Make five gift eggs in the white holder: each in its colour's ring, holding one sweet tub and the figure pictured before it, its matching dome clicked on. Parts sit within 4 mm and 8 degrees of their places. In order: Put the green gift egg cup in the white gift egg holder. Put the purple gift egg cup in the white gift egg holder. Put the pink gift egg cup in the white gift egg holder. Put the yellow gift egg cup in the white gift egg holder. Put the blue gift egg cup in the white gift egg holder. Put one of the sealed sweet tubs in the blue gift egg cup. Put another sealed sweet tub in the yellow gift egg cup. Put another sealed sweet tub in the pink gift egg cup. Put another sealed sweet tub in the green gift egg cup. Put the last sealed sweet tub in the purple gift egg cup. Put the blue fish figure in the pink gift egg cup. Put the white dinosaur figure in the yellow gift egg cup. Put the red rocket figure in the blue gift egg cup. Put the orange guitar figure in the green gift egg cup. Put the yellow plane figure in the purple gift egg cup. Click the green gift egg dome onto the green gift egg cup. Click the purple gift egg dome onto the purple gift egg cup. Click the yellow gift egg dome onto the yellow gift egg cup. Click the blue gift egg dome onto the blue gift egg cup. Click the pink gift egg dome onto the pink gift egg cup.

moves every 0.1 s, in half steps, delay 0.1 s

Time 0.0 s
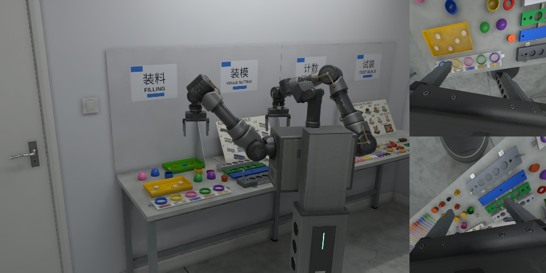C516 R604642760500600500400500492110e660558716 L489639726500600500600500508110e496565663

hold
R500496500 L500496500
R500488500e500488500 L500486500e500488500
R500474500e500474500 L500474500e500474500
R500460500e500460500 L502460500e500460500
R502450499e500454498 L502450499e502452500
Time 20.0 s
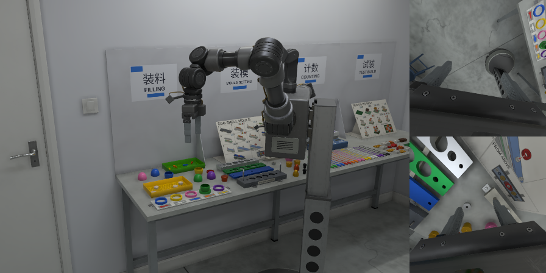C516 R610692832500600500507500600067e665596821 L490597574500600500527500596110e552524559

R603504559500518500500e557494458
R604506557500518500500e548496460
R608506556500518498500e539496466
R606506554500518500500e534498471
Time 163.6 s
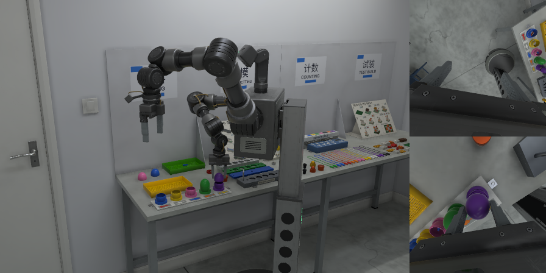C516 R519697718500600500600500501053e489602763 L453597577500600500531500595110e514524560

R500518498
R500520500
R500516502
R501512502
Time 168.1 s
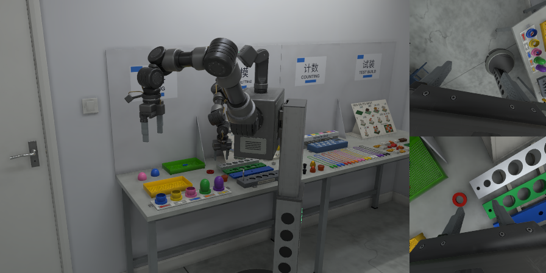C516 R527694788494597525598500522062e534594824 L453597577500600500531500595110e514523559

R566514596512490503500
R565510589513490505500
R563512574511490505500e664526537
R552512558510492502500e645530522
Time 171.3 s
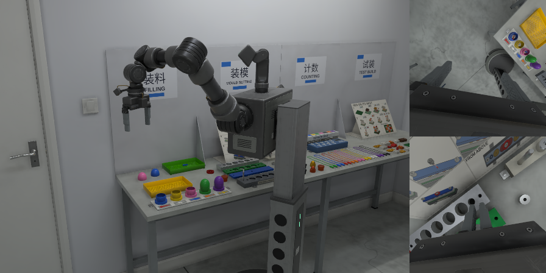C516 R582699818497593537600500507000e620602830 L433597611500600500553500585110e488524579

hold
R502492500
R503482503
R512478519
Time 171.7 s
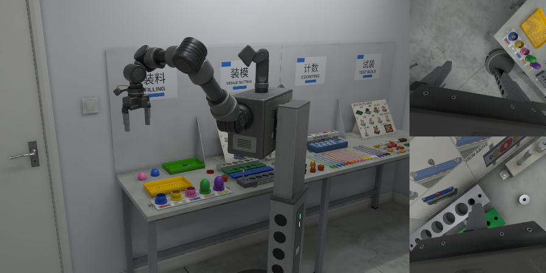C516 R582698818497593537600500507000e621601830 L433597611500600500553500585110e488524579

R523480540
R544484564
R561482580502498499500
R574482587506494499500
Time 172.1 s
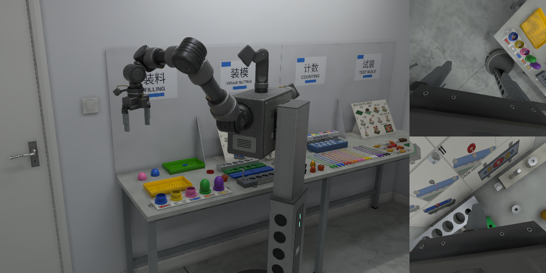C516 R589694829498593537600500507000e641598823 L433597611500600500553500585110e488524579

R580482587513488499500e629502415
R586482580518486500500
R591482575520484501500
R597482568520484503500
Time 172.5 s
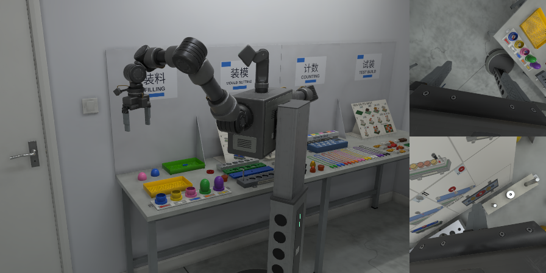C516 R605691845494589546599498515000e665599805 L433597611500600500553500585110e488524579

R600484565520484503500e590514390
R597484566520482503500e573518398
R592488571519482505500e553520416
R579492582521482507500e532518444
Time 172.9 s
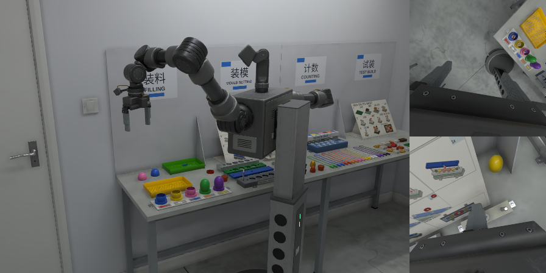C516 R625688859487582555597498526000e679602786 L433597611500600500553500585110e488524579

R564496593521482507500e509520480
R541500606521484507500e491524510
R520508616517486508500e471528543
R499514619513490507500e453528569
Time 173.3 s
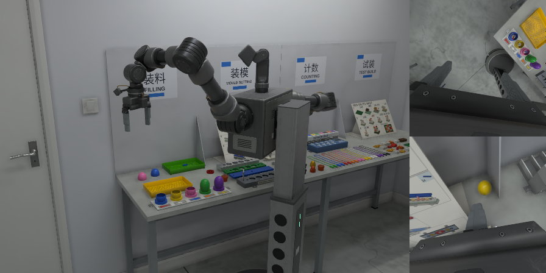C516 R634688878476573564593499536000e679606787 L433597611500600500553500585110e488524579

R487522616e439520582
R481524596504498501500
R481526574
R485524554e455534541
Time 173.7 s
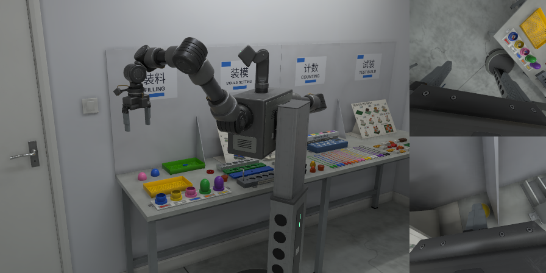C516 R632693898473571565592500538000e667610801 L433597611500600500553500585110e488524579

R497518540502502499500e472576506
R497522522500500500500e480606479
R491520504e484584480
R490510498e492538490
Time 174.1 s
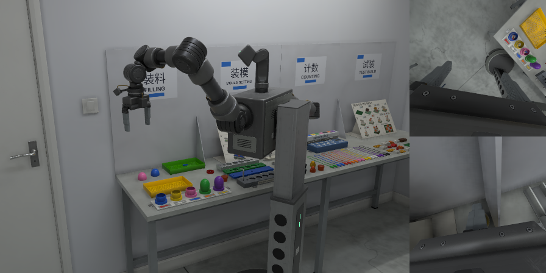C516 R631697903473571565592500538000e663626800 L433597611500600500553500585110e488524579

R496500499e499508498
hold
hold
hold
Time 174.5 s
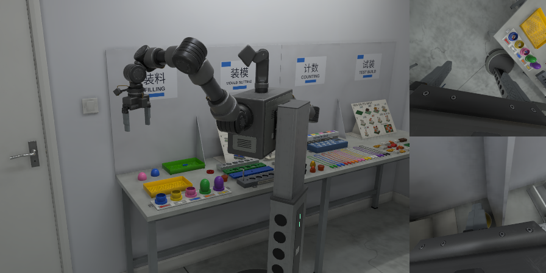C516 R630697903473571565592500538000e662627800 L433597611500600500553500585110e488524579

hold
hold
hold
R500506500
R500516500e492516498
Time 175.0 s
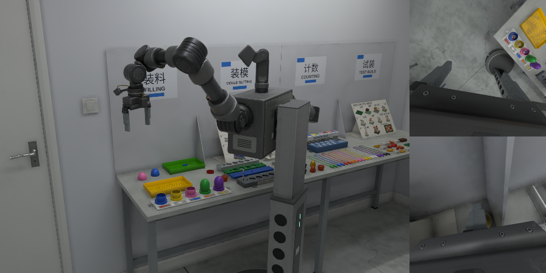C516 R630697903473571565592500538000e662627800 L433597611500600500553500585110e488524579

R500528500e484534496
R498536500e482538496
R500532500e484532498
R500520500e488524497
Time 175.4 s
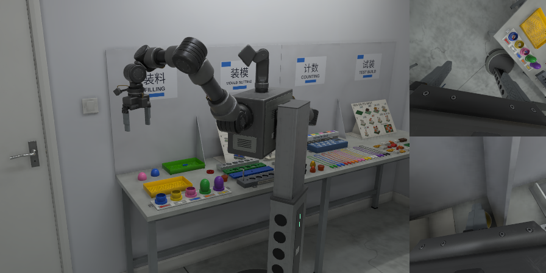C516 R630703903473571565592500538000e659633799 L433597611500600500553500585110e488524579

R501508496e493518494
R502502492e500514490
R505500487e508512485
R509500480e511516478
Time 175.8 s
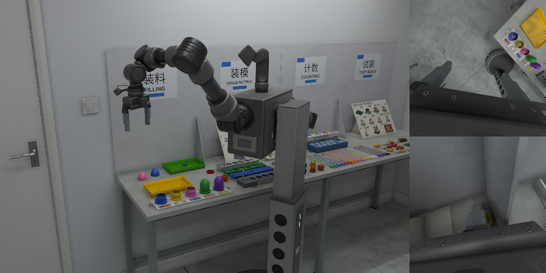C516 R631705902473571565592500538000e659636797 L433597611500600500553500585110e488524579

R513500472e516518469
R514500466e517522461
R515500461e522518458
R516498459e525512457
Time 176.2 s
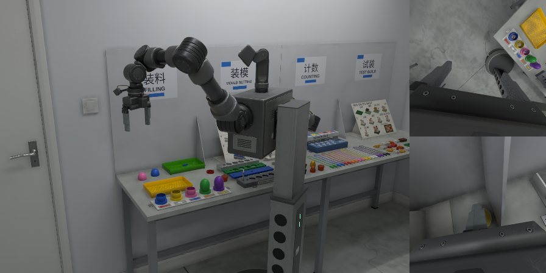C516 R633705896473571565592500538000e663640790 L433597611500600500553500585110e488524579

R518500457
R518500459
R516500459
R515502462
